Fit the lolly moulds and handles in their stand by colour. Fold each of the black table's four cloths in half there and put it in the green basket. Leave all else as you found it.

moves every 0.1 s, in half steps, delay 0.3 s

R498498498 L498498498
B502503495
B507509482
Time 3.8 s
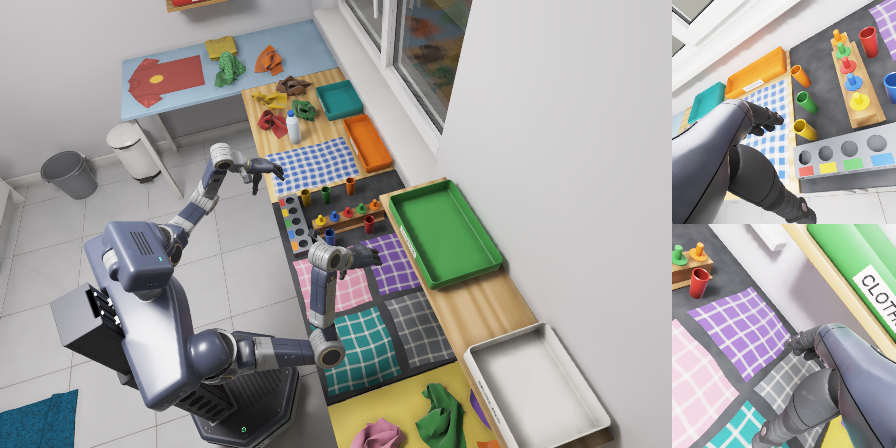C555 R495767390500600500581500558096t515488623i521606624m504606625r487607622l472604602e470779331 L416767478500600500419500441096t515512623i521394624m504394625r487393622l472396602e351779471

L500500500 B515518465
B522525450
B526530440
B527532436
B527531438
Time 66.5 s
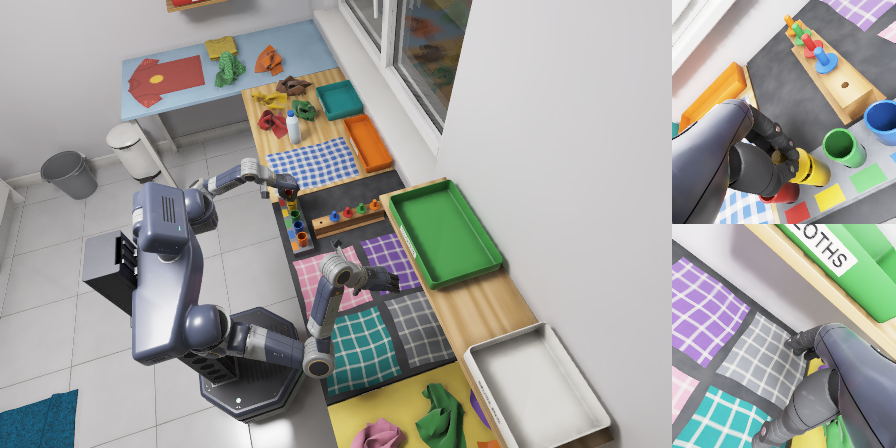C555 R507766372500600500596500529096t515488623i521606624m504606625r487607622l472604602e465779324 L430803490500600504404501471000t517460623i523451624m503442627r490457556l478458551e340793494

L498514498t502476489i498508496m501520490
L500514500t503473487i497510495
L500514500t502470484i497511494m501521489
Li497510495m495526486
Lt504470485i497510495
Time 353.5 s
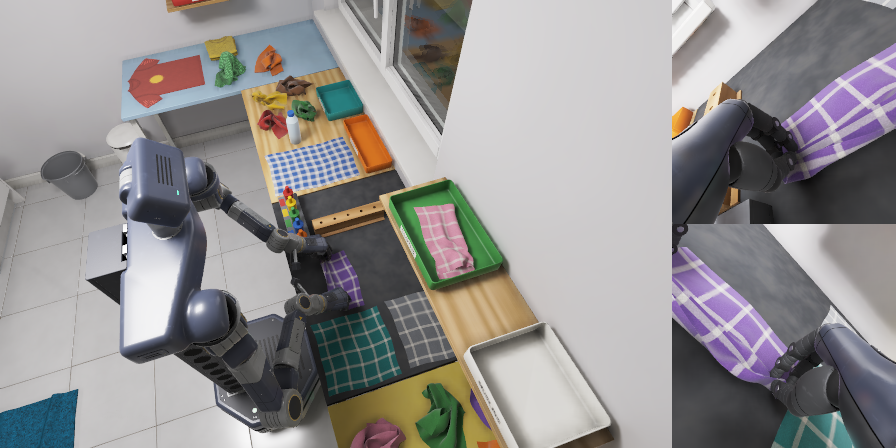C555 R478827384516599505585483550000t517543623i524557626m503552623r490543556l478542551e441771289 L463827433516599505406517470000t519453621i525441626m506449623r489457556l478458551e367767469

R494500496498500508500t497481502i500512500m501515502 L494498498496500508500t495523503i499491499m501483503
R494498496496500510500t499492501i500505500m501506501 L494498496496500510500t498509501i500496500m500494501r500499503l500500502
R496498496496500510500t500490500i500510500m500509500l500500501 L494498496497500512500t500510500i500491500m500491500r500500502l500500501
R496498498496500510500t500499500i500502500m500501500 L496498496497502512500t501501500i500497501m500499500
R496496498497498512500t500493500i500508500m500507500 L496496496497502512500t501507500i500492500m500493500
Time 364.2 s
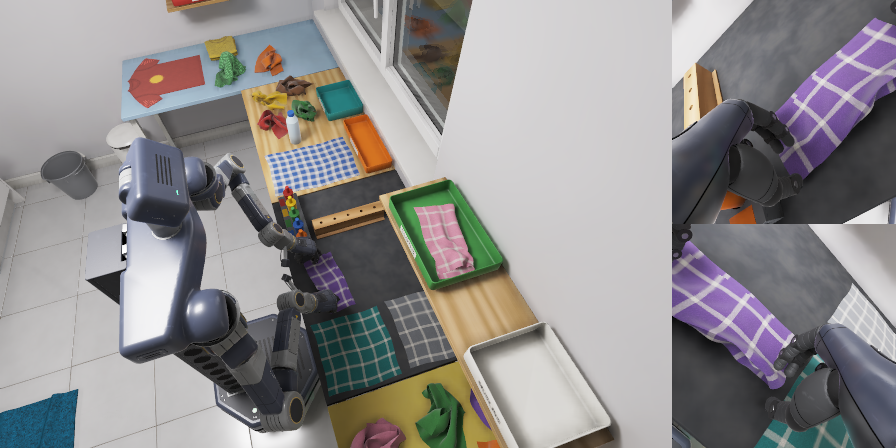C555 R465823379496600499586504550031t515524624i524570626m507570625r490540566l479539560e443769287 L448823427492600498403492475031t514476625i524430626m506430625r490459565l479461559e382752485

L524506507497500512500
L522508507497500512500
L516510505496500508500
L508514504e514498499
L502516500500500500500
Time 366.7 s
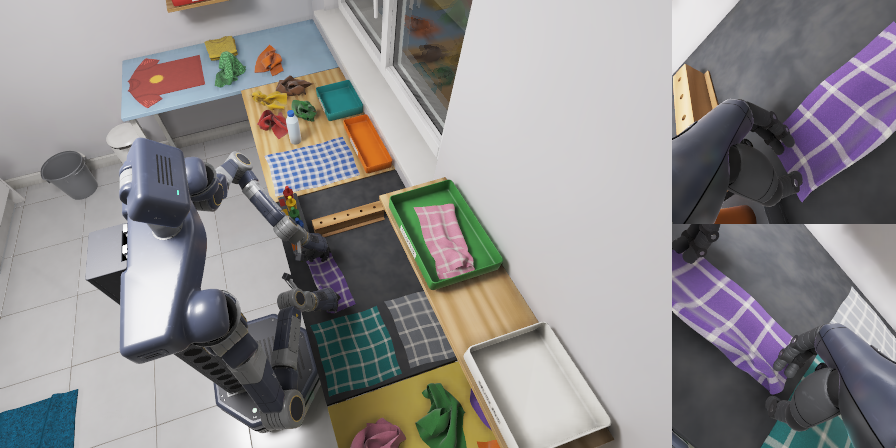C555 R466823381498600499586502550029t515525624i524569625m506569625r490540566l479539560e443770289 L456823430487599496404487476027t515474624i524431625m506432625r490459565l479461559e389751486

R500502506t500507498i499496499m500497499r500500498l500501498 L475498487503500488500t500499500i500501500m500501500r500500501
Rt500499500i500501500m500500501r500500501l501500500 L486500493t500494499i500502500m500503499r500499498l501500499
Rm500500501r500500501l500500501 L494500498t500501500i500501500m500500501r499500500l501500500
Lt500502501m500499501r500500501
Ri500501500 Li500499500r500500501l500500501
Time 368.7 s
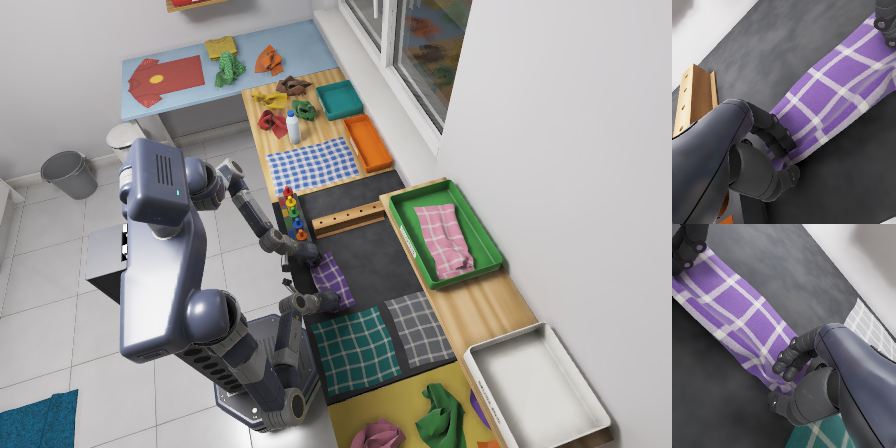C555 R467830384504600502583495556016t515532624i524564625m506563625r490540565l479539559e443770289 L450830427500600500403500475012t516465623i524437625m506438624r490459565l479461559e380756483

R502500500t500505500m500494500 Lt500497500
R502500500500500498500t500505500i500494500 L500500500t500496500m500505500
Rt500505500i500495500m500494500 Lt500496500i500506499m500504500
Rt500505500i500495500m500494499 L500498500t500496500i500506499m500505500
Rt500507499i500494499m500493499 Lt500495500i500506500m500505500
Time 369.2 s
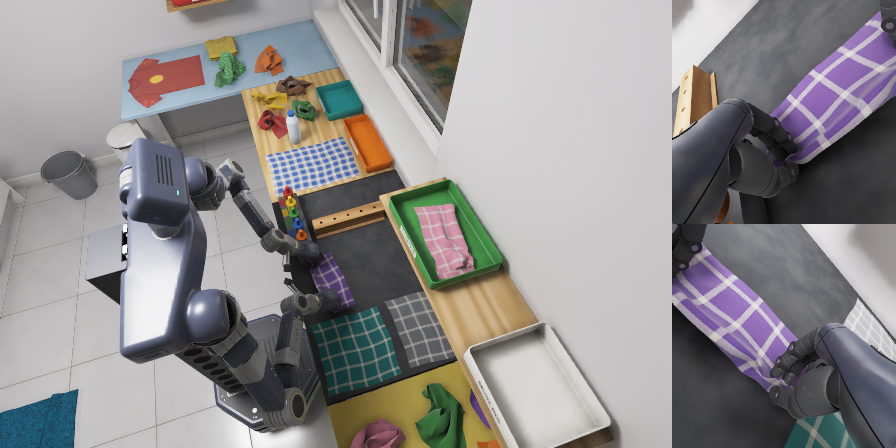C555 R469830384504600502583495556003t515538625i524557625m506555626r490541566l479539560e443770289 L451830427500600500403500475006t515464624i524442626m506442625r490460566l479461559e381756482

Rt500507499i500493499m500493499 Lt500494500i499505500m500505500
Rt500504498m499496498 Lt500493499i499506499m500505500
Rt500511496i498495498m499493496r500500499l500500499 Lt500495499i499507498m500506499
Rt500518494i496493497m498491495r500500497l500500497 Lt500491497i499505498m500504498
Rt501522493i496492497m499489495l501500497 Lt501485495i498507497m499506496r500500498l500500498
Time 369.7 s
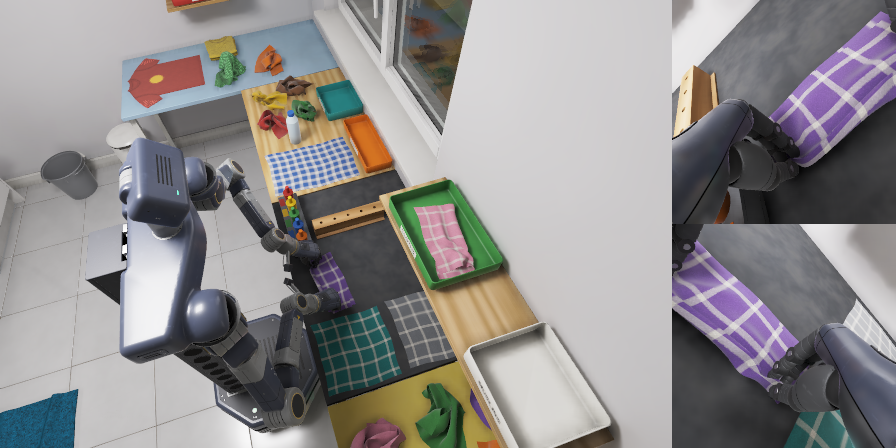C555 R469830384505600502583495556000t516538626i526552626m507552628r490541566l479539560e443771290 L451830428500600500403500475000t515462626i524447626m506447626r490460566l479461559e381756482

Rr500500497 Lt502479493i497509497m499508495r500500497l501500497
Rr500500497l501501497
Rm498489494 Lr500500497l501499497
Ri498490496r500500497 Lr500500497
Rr500500497l500500498 Ll500500498
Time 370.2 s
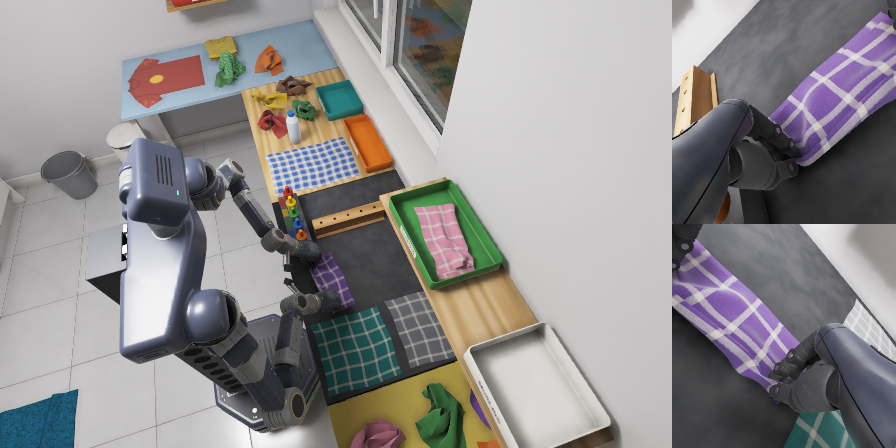C555 R469830384505600502583495556000t515539626i524552626m508552627r490540562l479539556e443771290 L451830428500600500403500475000t515461626i525449626m507448626r490460563l479461557e381756482

Rl500500498 Lr500500497l500500498
Rr500501497l500500498 Ll500500498
R500498500t501523492m498488494l500501498 Lt502478492i497509496m498509495r500499497l500499498
R500490500t502526490i496488495m497487492 L500490500t502475490i496511495m498511494l500499498
R500478500500502502500m497486492r499501499 L502478500500502500500
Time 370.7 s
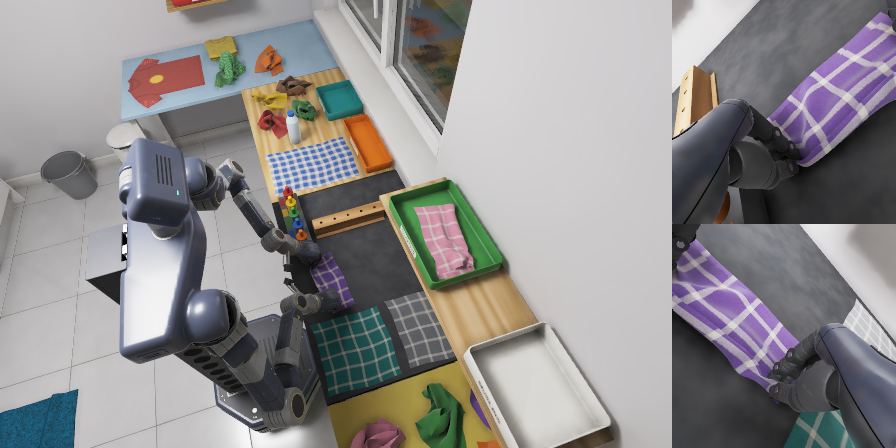C555 R469830384505600502583495556000t516539626i525552626m508552627r490541558l479540553e443771290 L451830428500600500403500475000t515461626i524450626m507448626r490460559l479460554e381756482

R502470500500504502500l500501499 L504470502r499499499l500499499
R502466500500504502500t502526490r499501499 L504466502500502500500l500499499
R504460502498504502500r500501499 L506462504500504500500r500499499
R506456502498504502500 L510456506r500499499
R508452504500504502500 L512450505500504500500e515474515
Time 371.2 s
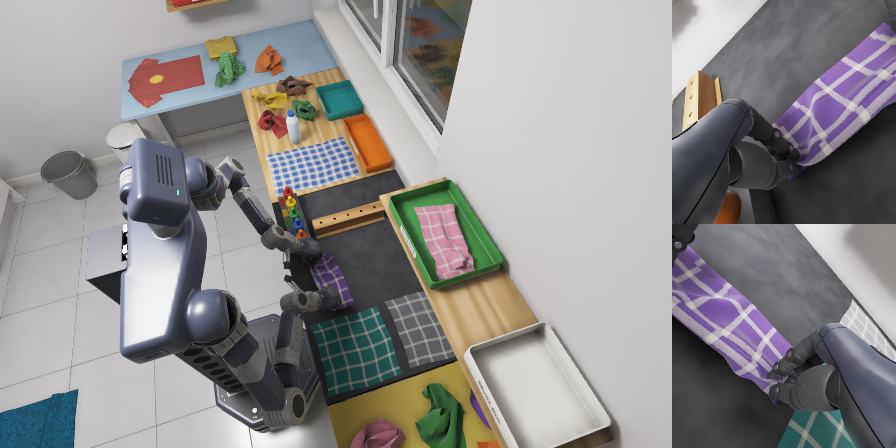C555 R469825384504600502584496554000t515539626i525552626m502551626r490542556l478541551e444771290 L452825428500600500403500476000t514461626i523451625m507449626r490459557l478459552e381755484

R510450504 L514448505500506500500r500499499e517472517
R510448506500502502500 L514448507e515474515
R512448505498504502500 L514448507500504500500e515472515
R510446504 L516448507
R510448504500504502500 L516450509502504500500
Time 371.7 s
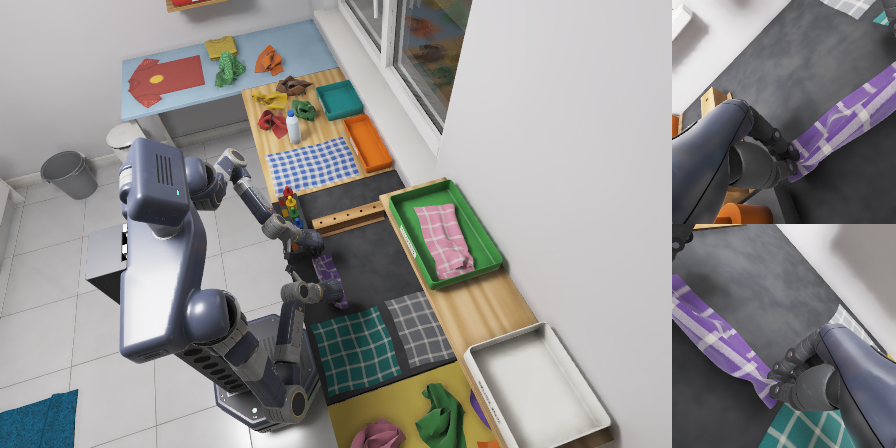C555 R472813386502600501586498552000t515539626i525552626m502551626r490543556l478542551e444771292 L456813429500600500402500480000t514461626i523451625m507449626r490458556l478458551e384749487

R508456504 L512456507502504500500
R506464502 L510462504500504498500
R504478500 L504478502
L500492500
hold
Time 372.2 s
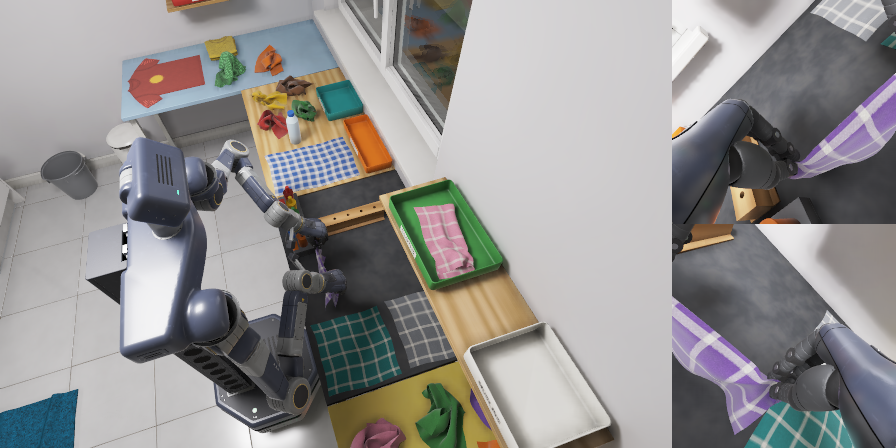C555 R474800387500600501587500549000t515539626i525552626m502551626r490543556l478542551e445774299 L460799432500600500401500483000t514461626i523451625m507449626r490457556l478458551e388742491

hold
hold
hold
hold
hold
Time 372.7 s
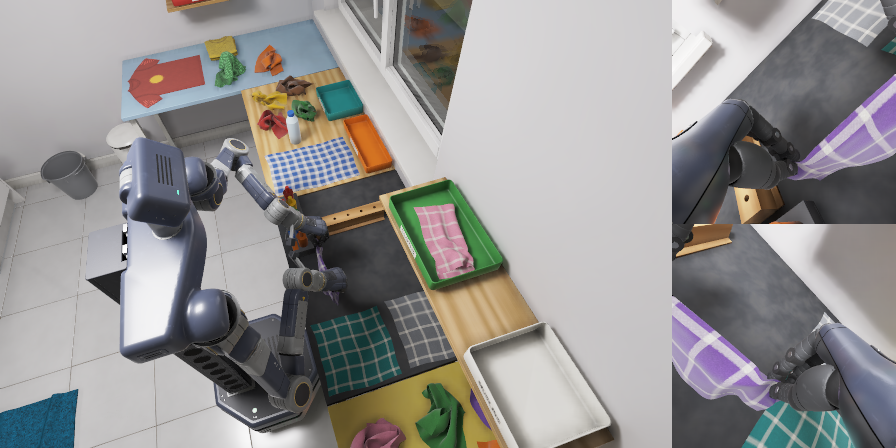C555 R475798387500600501587500549000t515539626i525552626m502551626r490543556l478542551e446773300 L461798432500600500401500484000t514461626i523451625m507449626r490457556l478458551e388740492

hold
hold
hold
hold
hold
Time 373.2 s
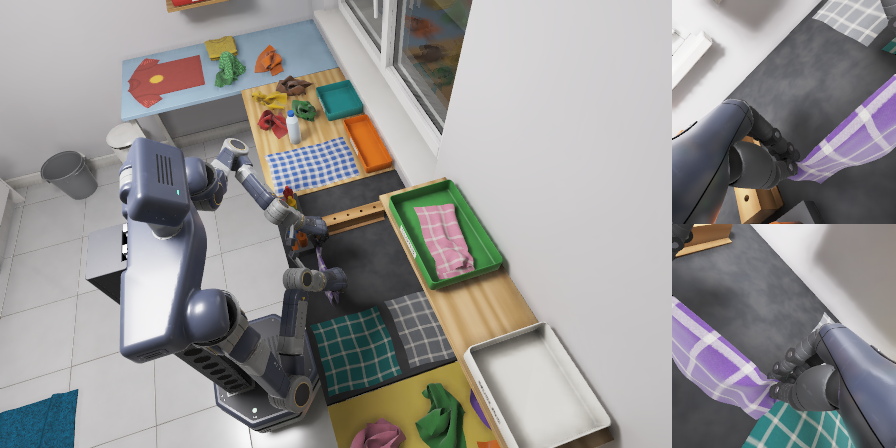C555 R475798387500600501587500549000t515539626i525552626m502551626r490543556l478542551e446773300 L461798432500600500401500484000t514461626i523451625m507449626r490457556l478458551e388740492

hold
hold
hold
hold
hold
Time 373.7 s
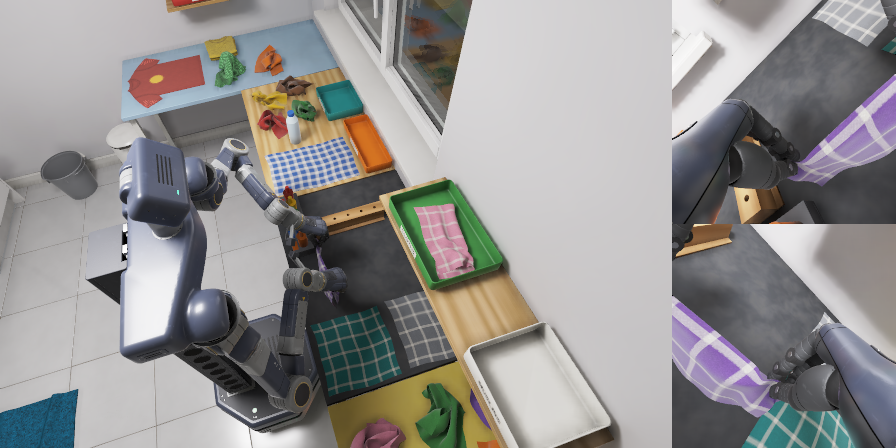C555 R475798387500600501587500549000t515539626i525552626m502551626r490543556l478542551e446773300 L461798432500600500401500484000t514461626i523451625m507449626r490457556l478458551e388740492

hold
R514504503498502502500 L514504503500500502500
R529510511498502504500 L529510511498500504500
R537516512498500506500 L537516514498500506500
R541522512498500506500 L539520514498500506500e532492500
R539526512498500506500 L537526512498500506500
R537530510498500506500 L535530512498500508500
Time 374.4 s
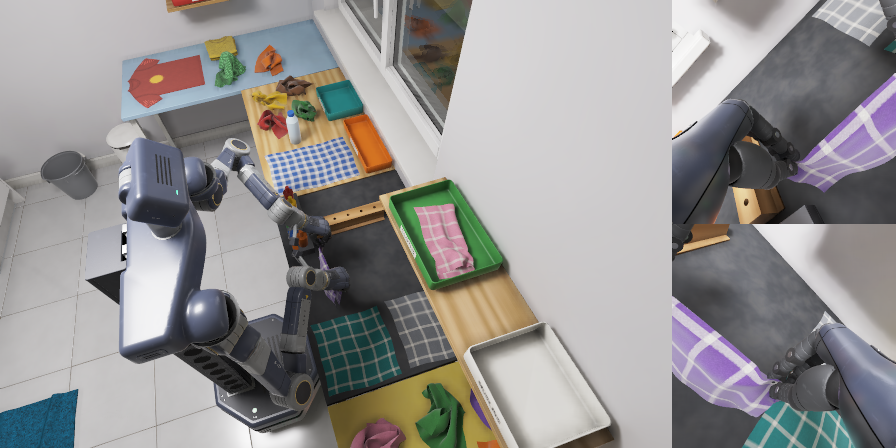C555 R478799389498600500587502548000t515539626i525552626m502551626r490543556l478542551e448773302 L464799433499600499401499484000t514461626i523451625m507449626r490457556l478458551e390740492

R534532508498500506500 L535532510498500508500
R534534508498500508500 L535534510498500506500
R536534508498500508500 L535534510496500506500
R537534510498500506500 L535534510496500508500
R535534510498500506500 L533534510498500508500e535498488
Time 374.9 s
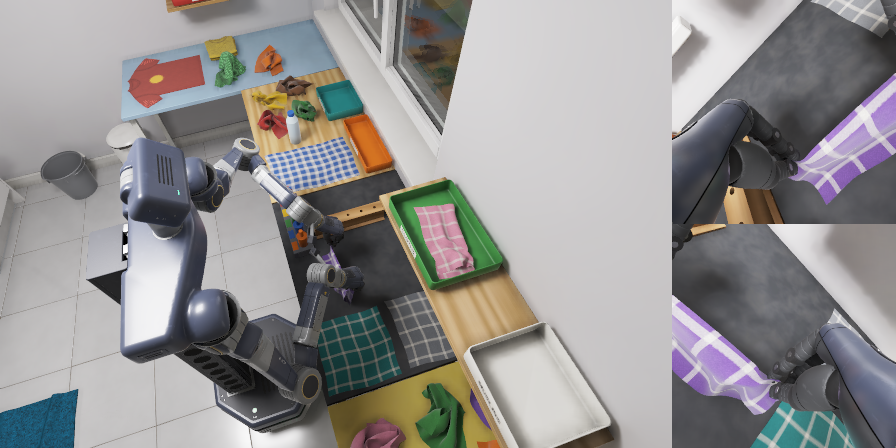C555 R488807392492600497587509549000t515539626i525552626m502551626r490543556l478542551e453772305 L474807437491600498402491484000t514461626i523451625m507449626r490457556l478458551e399740490

R534534508498500508500 L533534510498500506500e535498488
R534534508498500508500 L535534510498500506500t503475490
R534536508498500506500 L535532510498500506500
R536534508498500506500 L535532510498500506500
R534532508498500506500 L533530510498500506500
